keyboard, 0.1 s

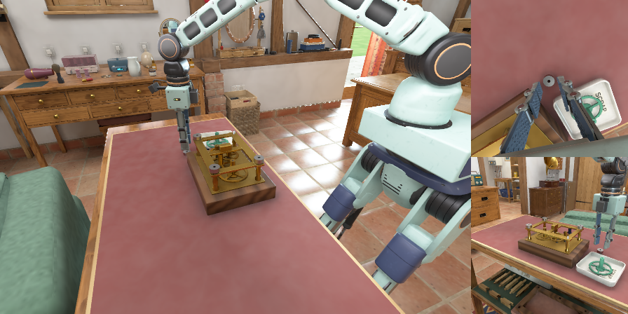R -165 362 708, -1 100 1, -2 -1 100, 34. Base. Camera 428, -1 52 86, 100 1 0

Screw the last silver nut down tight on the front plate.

> f6
